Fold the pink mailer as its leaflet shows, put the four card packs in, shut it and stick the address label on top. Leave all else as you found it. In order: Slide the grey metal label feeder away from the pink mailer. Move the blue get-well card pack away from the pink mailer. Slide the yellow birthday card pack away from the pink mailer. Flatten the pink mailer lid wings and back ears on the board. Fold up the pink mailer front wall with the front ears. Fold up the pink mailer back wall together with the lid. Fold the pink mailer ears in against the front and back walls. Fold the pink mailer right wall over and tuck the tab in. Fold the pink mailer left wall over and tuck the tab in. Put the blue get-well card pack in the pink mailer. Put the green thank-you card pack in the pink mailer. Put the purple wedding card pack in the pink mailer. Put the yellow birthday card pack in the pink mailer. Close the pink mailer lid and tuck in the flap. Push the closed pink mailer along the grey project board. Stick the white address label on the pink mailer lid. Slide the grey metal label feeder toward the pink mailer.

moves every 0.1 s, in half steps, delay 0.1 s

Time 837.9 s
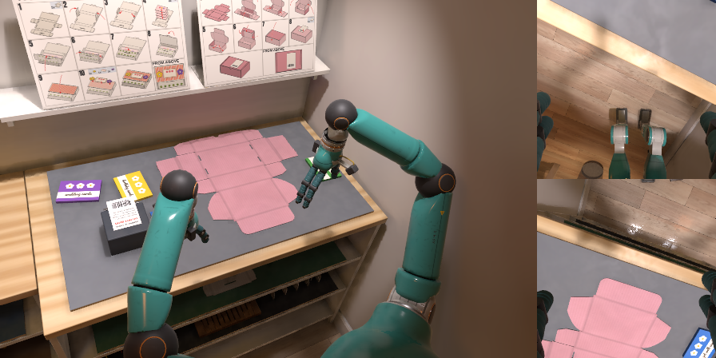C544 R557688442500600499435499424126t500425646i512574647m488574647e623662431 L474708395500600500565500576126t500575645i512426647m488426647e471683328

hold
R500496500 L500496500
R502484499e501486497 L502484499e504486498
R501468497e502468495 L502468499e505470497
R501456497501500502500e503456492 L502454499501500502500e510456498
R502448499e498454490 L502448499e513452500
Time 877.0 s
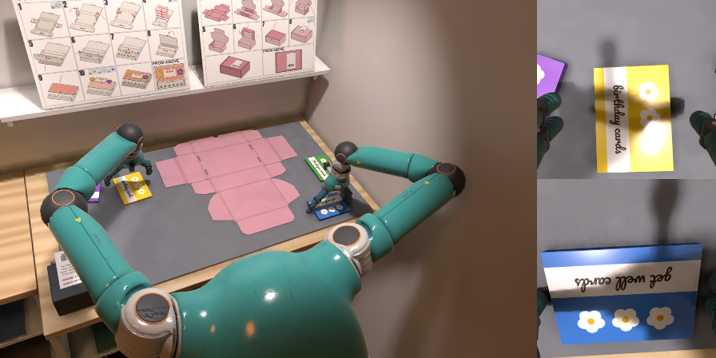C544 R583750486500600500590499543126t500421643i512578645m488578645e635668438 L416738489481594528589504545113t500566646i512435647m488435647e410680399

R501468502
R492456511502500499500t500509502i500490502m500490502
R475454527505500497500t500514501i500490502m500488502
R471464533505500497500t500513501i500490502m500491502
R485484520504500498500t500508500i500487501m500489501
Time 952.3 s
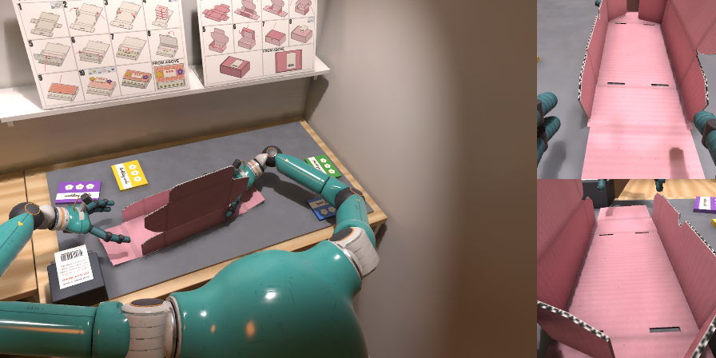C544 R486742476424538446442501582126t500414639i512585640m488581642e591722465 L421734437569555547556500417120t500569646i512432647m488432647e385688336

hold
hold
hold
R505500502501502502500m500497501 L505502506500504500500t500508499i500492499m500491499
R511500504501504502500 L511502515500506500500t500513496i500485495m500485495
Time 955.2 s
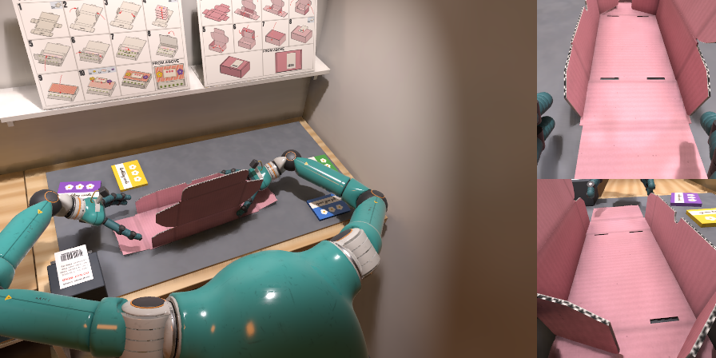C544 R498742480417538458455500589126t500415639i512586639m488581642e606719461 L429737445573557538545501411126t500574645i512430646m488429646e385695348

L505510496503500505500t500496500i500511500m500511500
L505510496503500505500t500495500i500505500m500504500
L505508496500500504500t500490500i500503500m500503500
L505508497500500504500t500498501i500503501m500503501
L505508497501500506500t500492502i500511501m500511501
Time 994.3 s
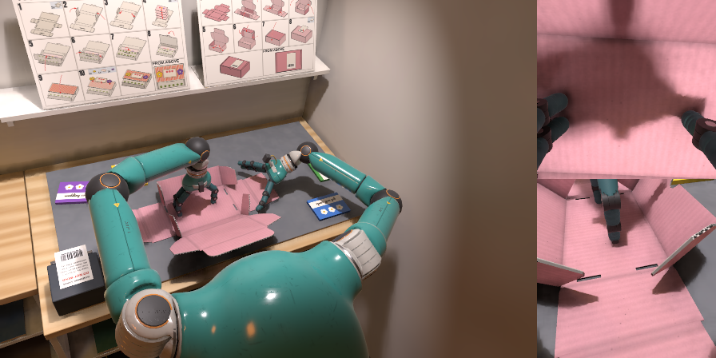C544 R510744490420556478472498596126t500398626i512602629m488602630e615714458 L473749472500600501588500548100t500558646i512441646m488440646e429678413

R451532476 Lt500494501i500506501m500506501
R452528478 Lt500496501i500505501m500505501
R457518489500498500500 Lt500497500i500504501
R466508507500492500500 Lt500498500m500504501
R468504513500484500500 Lt500499500i500503501
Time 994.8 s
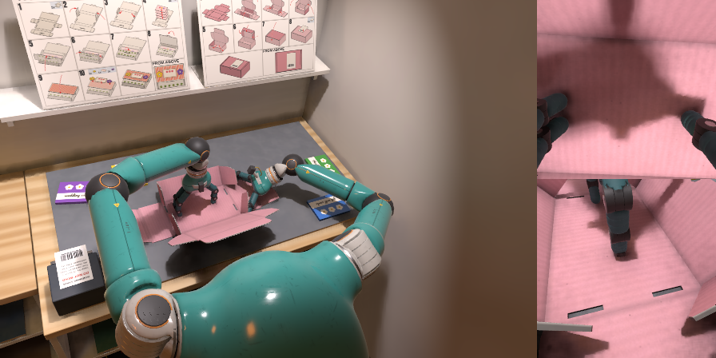C544 R499751484420556478472497596126t500397625i512602629m488601629e610719458 L473749472500600501588500548100t500558646i512441646m488440646e429678413

R470504503500474500500 Lm500503501
R475500494498472501500i500494504m500494504
R482496491496478502500i500497502 Lt500500501i500503501
R488488488493486503500i500499501 Li500503501
R494484483492490506500t500503502i500499501m500501500 Lt500500501i500505501m500505501
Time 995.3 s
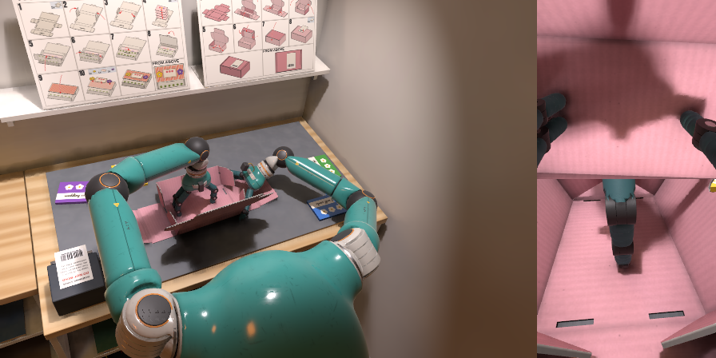C544 R495750484425554463455498589126t500398625i512602629m488597632e599722462 L472749473500600501587499549100t500556645i512439646m488439646e429678413

R498480486491492509500t500507505i500495504m500498502 Lt500498500i500507501m500507501
R498476492493494512500t500509507i500492506m500496503 Lt500496500i500508501m500508501
R498476496492494517500t500503503i500496504m500498501 Lt500496501
R499476498491494518500i500497503 Lt500497501
R500482500492496515500t500500501i500496503m500499500 Lt500498501i500506502m500506502
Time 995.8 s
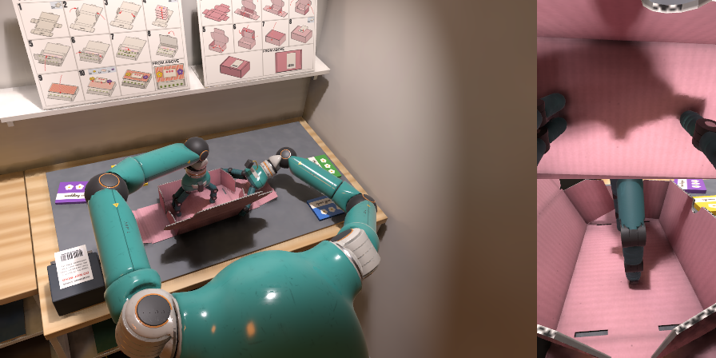C544 R496745482420542457452501588126t500403630i512601630m488594634e600725461 L472749473500600501587499549100t500557645i512439646m488439645e429678413

R502488504t500501501 Lt500499501
R504494503499498503500 Li500504501m500505501
R504496503t500503502i500496502m500498501 Lt500500501
R504498503t500503502 Lt500499500i500505501m500506501
R504498505500500500500t500503502i500497502
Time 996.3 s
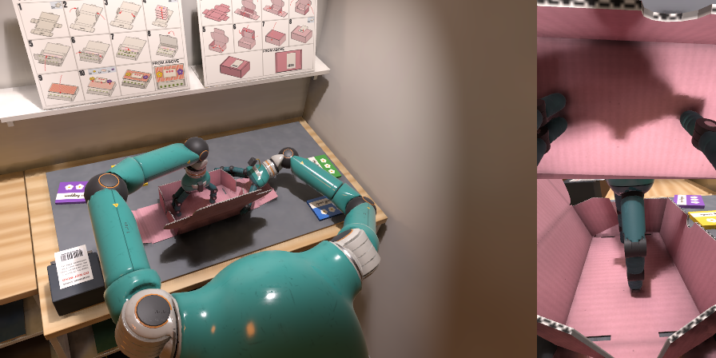C544 R496742483419536454451500587126t500403630i512598632m488592635e600727460 L472749473500600501587499549100t500557646i512440646m488439645e429678413

Rt500503502i500497502m500498501e505492502 Lm500505501
Rt500504502i500497502m500497501 Lt500500501i500504501
Rt500505503i500495503m500496502 Lm500504501
Rt500504503m500496502
Rt500504503m500495503 Lt500501500
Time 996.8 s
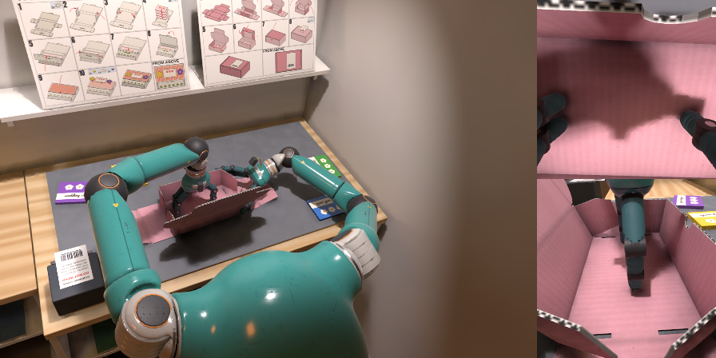C544 R497742483418536455452500587126t500407632i512595633m488590636e600725460 L472749473500600501587499549100t500557646i512440646m488439645e429678413

Rt500504503i500496502m500494503 Li500503501
Rt500505503i500496502m500493504
Rt500505504i500496503m500492505
Rt500506504i500496503m500491505
Rt500506504m500490505
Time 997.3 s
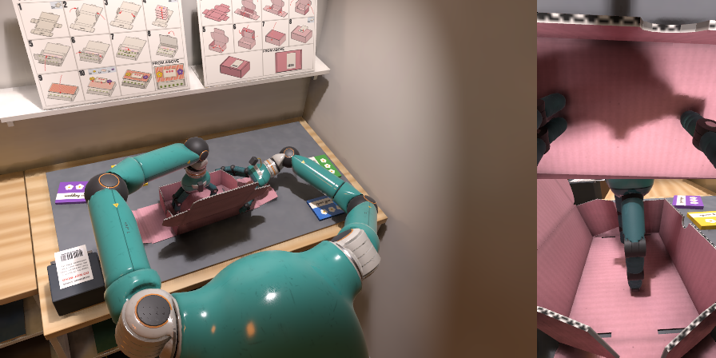C544 R497742483418536455452500587126t500410635i512591635m488587638e600725460 L472749473500600501587499549101t500557645i512439645m488439645e429678413

Rt500507504i500494503m500487506
Rt500507504m500487506 Lm500504501
Rt500505503i500491504
hold
R497504499i500493503m500489505
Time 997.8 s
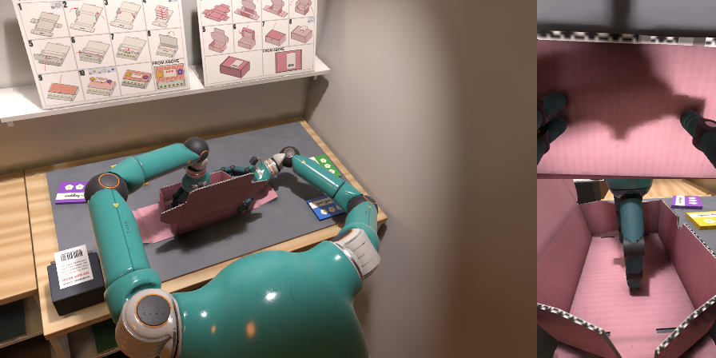C544 R497742483418536455452500588126t500415638i512585639m488583640e600725460 L472749473500600501587499549101t500557645i512439645m488439645e429678413

Rm500489505
Ri500495503
Rt500503502i500495503
R496504497i500494504
R493504499498496501500i500493504m500489505
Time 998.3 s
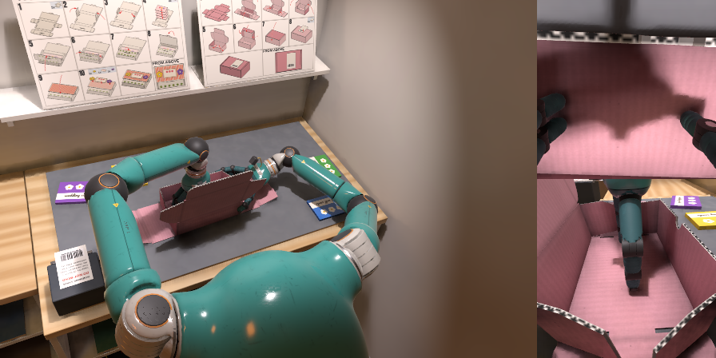C544 R497742484418536455452500588126t500415638i512583640m488582641e600725460 L472749473500600501587499549101t500557645i512439645m488439645e429678413

R491504500497494499500t500504502i500492504m500489505 L501510497
R491504500499494498500t500505503i500492504m500489505 L501468497
Ri500493503 L497422495t500498501i500505502m500505502
Rt500514508i500489506m500486507 L489394492502502495500t500492501i500508501m500507501
Rt500512507m500488506 L474406483505502491500t500501500i500502500m500502500
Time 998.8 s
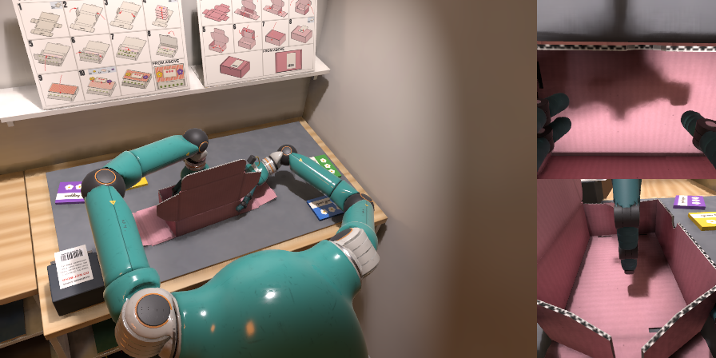C544 R496742484420536453449501586126t500417640i512576644m488576644e598725461 L472738472501600501588499548097t500557646i512443647m488443647e428674412

Rt500510506i500494504m500490505 L452434474508502485500t500494500i500508500m500509500
Rt500508504i500495502m500492503 L439460465511502481500t500493500i500511500m500511500
Rt500510505i500493503m500491504 L434476463512502479500t500491500i500511500m500512500
Rt500509504i500495502m500493503 L434484463512504479500t500493500i500511500m500511500
Rt500507504i500497502m500495503 L433488461512504479500t500494500i500504500m500505500e429510419
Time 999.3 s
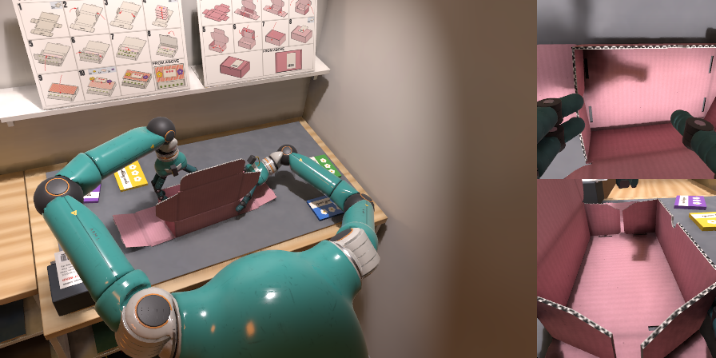C544 R496742484420536453449501586126t500416641i512577645m488576645e598725461 L458724464516598510587481545074t500547646i512456647m488456647e410668397

Ri500498501m500496501 L433488461512502479500t500495500i500505500m500505500e435510413
Rt500506503i500498501 L433488461513502476500t500494500e442510410
Ri500498501m500496501 L430492460513502476500t500500499i500506499m500506499e448518409
Rt500506503 L424500456514502473500t500499500i500502500m500502500e453522400
Ri500498501m500497502 L418514452514500469500t500492500i500509500m500505500
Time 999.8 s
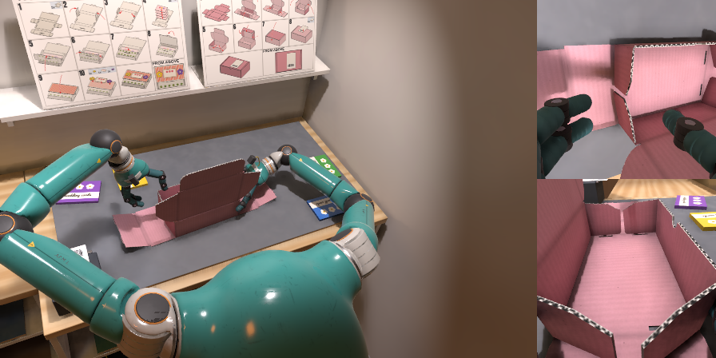C544 R496742484420536452449501586126t500417641i512578644m488577645e598725461 L440720453537590522582457539061t500542646i512463647m488463646e393671373

L416534449517498466500t500488500i500505500m500505500
L418552448516496464500t500489500i500505500
Ri500498501 L425562449515494462500t500495500i500505500m500505500
Rm500497501 L438568458513494467500t500495500i500505500m500505500
Rt500505502 L461576474511496473500i500505500m500505500
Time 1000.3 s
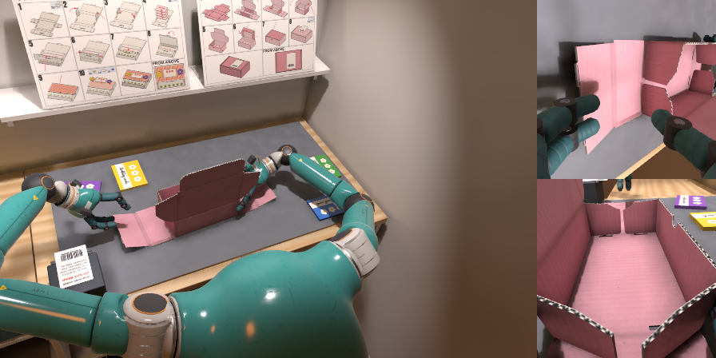C544 R496742484420536452449501586126t500417641i512579644m488578645e598725461 L420731440562570536561428533044t500531646i512470647m488469646e385680347

L483568488509498481500i500502500m500501500
L496538495t500493498i500505499m500505499
Rt500505503 L500510500t500499500i500501500m500502500
Rt500506503i500495502m500494502
Ri500494502
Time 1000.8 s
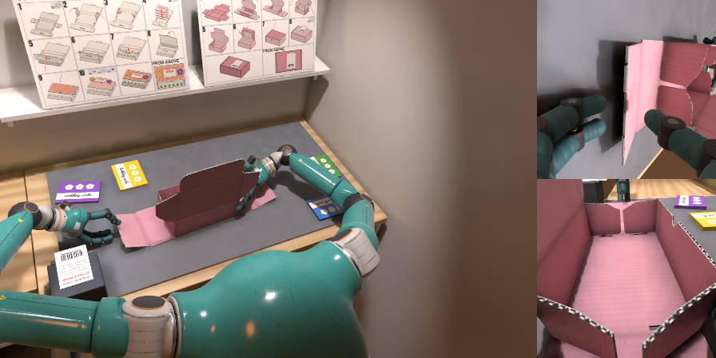C544 R496742484420536452449501586126t500417641i512579644m488578645e598725461 L416742438569560540552420530033t500525645i512475646m488474646e385687342

Ri500495502m500495502 Lt500502500
Ri500495502m500494502 Lt500497500i500502500m500502500
Rt500508504i500494503m500493503 L507506497500498500500t500495500i500505500m500505500
Rt500509504i500492503m500492503 L515514495499496498500
L526518503t500496500i500505500m500504500
Rt500508504i500493503m500493503 L534520515i500501500m500501500
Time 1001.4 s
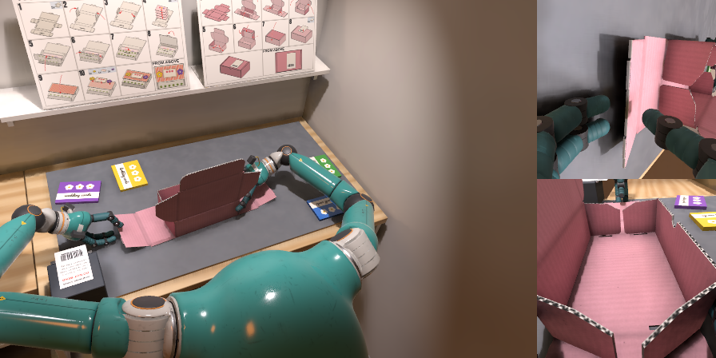C544 R496742484420536452449501586126t500417641i512577645m488577645e598725462 L419744437568560541551420531027t500522646i512478647m488478646e385687342

Ri500494503 L528514518501500502500t500492497i500506498m500506498
Rt500507504i500495502 L519510511499500503500t500495500i500505500m500504500
R500504500t500507503i500495502m500494502 L511506506497500504500e501492511
Rt500506503i500496501m500495502 L506502504496500506500t500498501m500501501
Rt500506503i500498501m500496502 L504498503496500506500t500496501i500503501m500502502
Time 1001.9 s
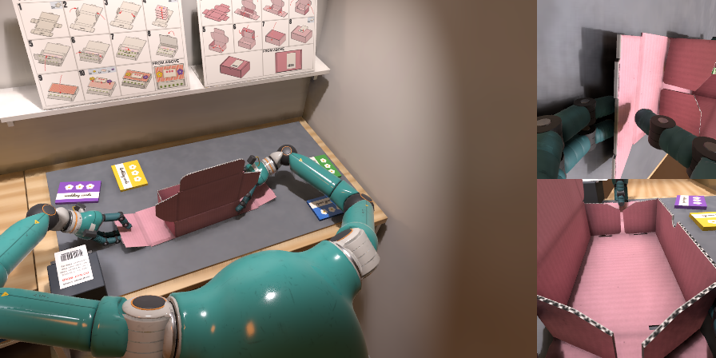C544 R496742484420536452449501586126t500417641i512578644m488577645e598725462 L424746440567563540553422532014t500516645i512485646m488485646e385688345

L501498502497500504500t500496500i500504500m500503501
Ri500496502m500494503 L500498500499500503500t500495500i500505500m500504500
Ri500496502m500495502 L501496502499500503500t500495500i500505500m500506500
Ri500497502 L507478506493500512500t500495500i500505500m500506500
Rt500505503i500498501m500496502 L516458510485502525500t500495500i500500499m500505500
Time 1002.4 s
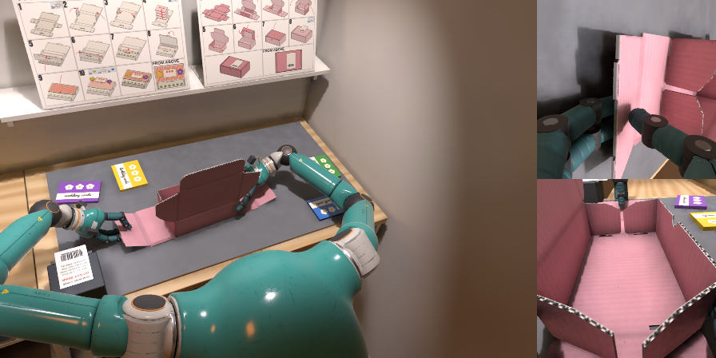C544 R496742484420536452449501586126t500417641i512578644m488578645e598725461 L425745440564566539557425534003t500510645i512489647m488489647e385686345

L525444515480500532500t500496500i500499500
L528446518479500534500t500493496i500507497m500506497
Rm500496501 L533450522479500534500t500486492i500515494m500513494
L538454524479500534500t500481488i500518492m500518491
Rt500506503 L541456527480500534500i500516493
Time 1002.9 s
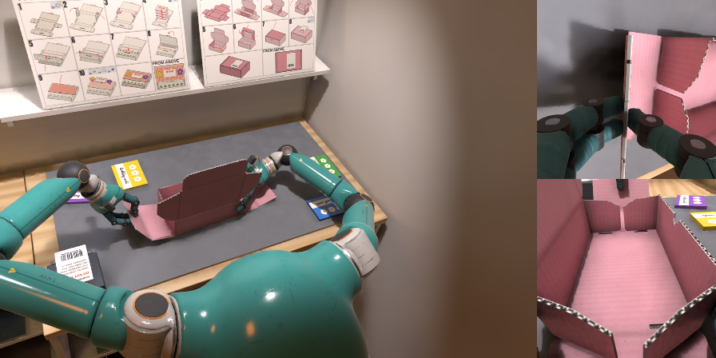C544 R496742484420536452449501586126t500416641i512580644m488578645e598725461 L431732444541588524575452545000t500506645i512491646m488491647e387677356

Ri500497501 L547460529481500531500
Rt500507503i500495502m500495502 L552464531484500527500e540466585
Rt500508503i500493503m500493503 L555470532485500525500e547462582
Rt500509504i500491504m500491504 L556476534487500519500
Rt500511505i500489505m500489505 L556486534488500517500t500484491i500513494m500514493
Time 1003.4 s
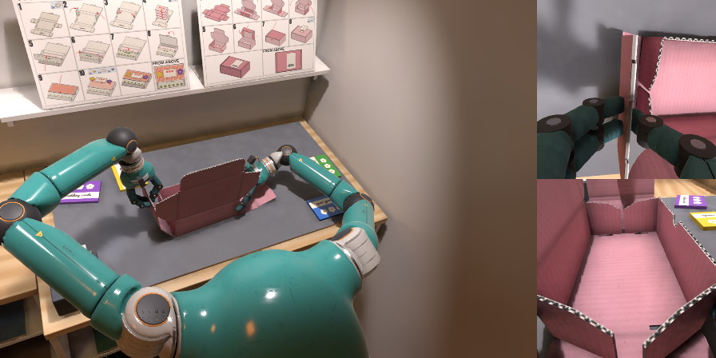C544 R496742484420536452449501586126t500418641i512579644m488578644e598725461 L443722452516598510584481551000t500506645i512492646m488492646e397667378

Rt500512505i500487505m500487505 L531494519494500507500t500493497i500506498m500506498
Rt500511505m500488504 L496502497503500496500t500501500i500499500m500499500
Rt500509504i500490503m500491503 L469508481507500488500t500501499i500498500m500498500
Rt500507504i500494503m500493503 L462512476509502482500t500499499i500499500m500499500
Rt500507503i500496501m500495502 L459518475512502479500t500500499i500499500m500499500
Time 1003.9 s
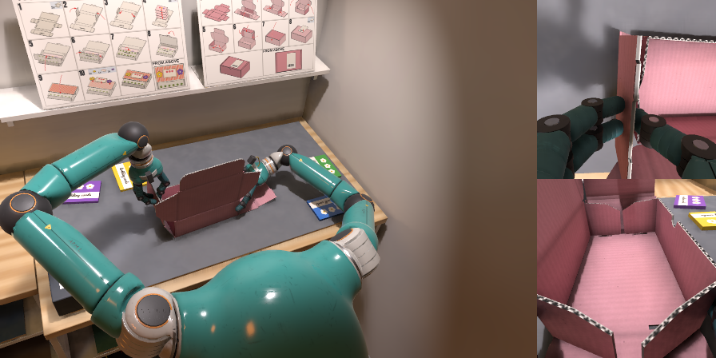C544 R496742484420536453450501586126t500417641i512577645m488577645e598725461 L444722453516598510584482551002t500509645i512490646m488490646e400666383

Rt500506503i500497501 L454524473515500475500t500502500i500497500m500497500
Ri500497501m500496502 L451532472516500473500t500514500i500487500m500487500
Rt500505503i500498501 L453532471516500473500t500507500i500494500m500495500
Rm500496502 L457494474511500481500t500511500i500490500m500491500
Ri500498501 L458446476506500489500t500504500i500497500m500498500
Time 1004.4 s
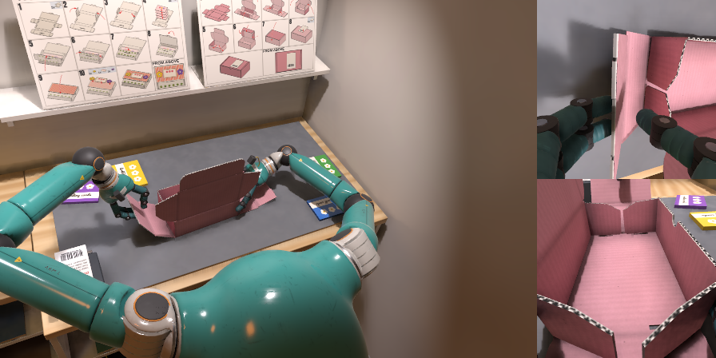C544 R496742484420536452449501586126t500417641i512578644m488578645e598725461 L433728445537590522577457546018t500518645i512482646m488482646e389674363

Ri500498501m500496501 L458456476508500485500t500511500i500490500m500490500
Rt500505502m500497501 L457504474513500476500t500514500i500487500m500487500
Ri500498501 L455538470515500471500
Rm500495502 L456542472517500470500
Rt500507503i500494502m500493503 L461548474518500472500e496518453
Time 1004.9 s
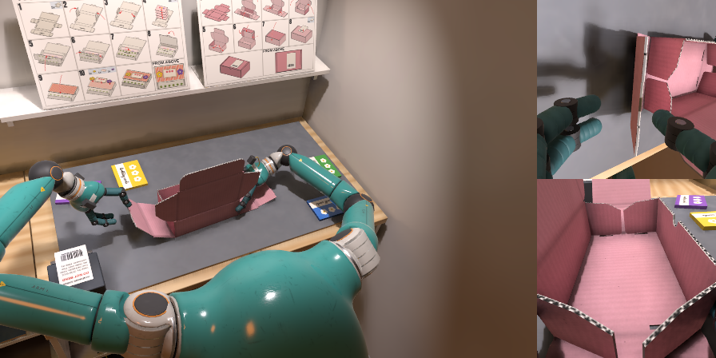C544 R496742484420536452449501586126t500417641i512579644m488578644e598725461 L422725438554578532567438541047t500533645i512468646m488469646e386675347

Rt500508504i500492504m500491504 L467556478519500474500e496522464
Rt500509504i500491504m500490504 L487570491513500481500e496530491
Ri500491504m500490504 L510578506506500490500
Rt500508504m500492503 L516556510
Rt500507503i500494502m500494502 L509524505
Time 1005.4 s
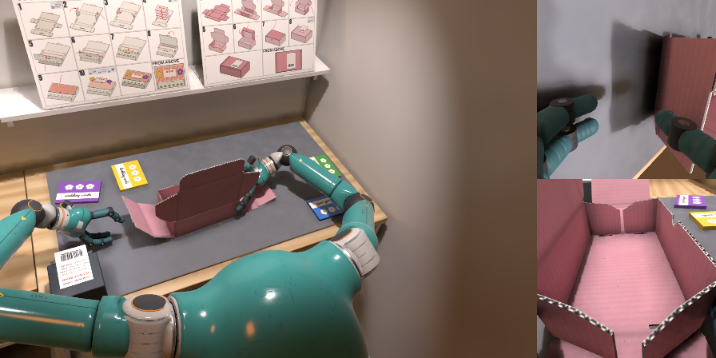C544 R496742484420536453449501586126t500418641i512578645m488577645e598725461 L419742436566564540555423533050t500534645i512467646m488467646e385682341

Rt500506503i500496502m500495502 L502504499500500500500
Rt500506503i500497501 L502500499
Rt500505503i500498501m500496502 L503498501t500503500i500497500m500496500
L519476513t500504500i500496500
Ri500498501m500496502 L541448525t500503500i500497500
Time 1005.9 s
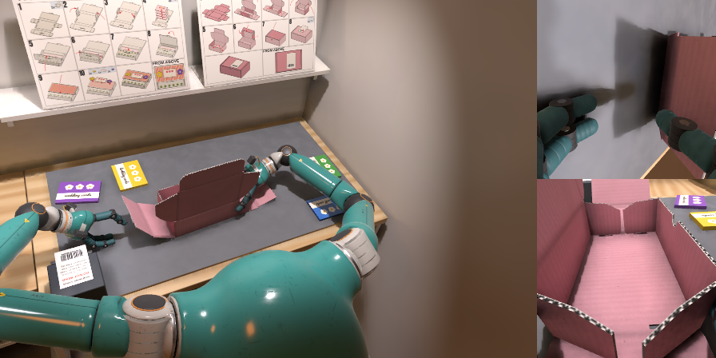C544 R496742484420536452449501586126t500417641i512578644m488578645e598725461 L420743437566564540554423533052t500535645i512466646m488466646e385684342

L556438534498498501500t500503500i500497500m500497500
Rt500505502i500498501m500497501 L562442537497498504500
L568454541497500504500
L572468546497500504500t500503501i500498500m500498500e507488557
Rm500495502 L578486549498500505500t500503501e511490566
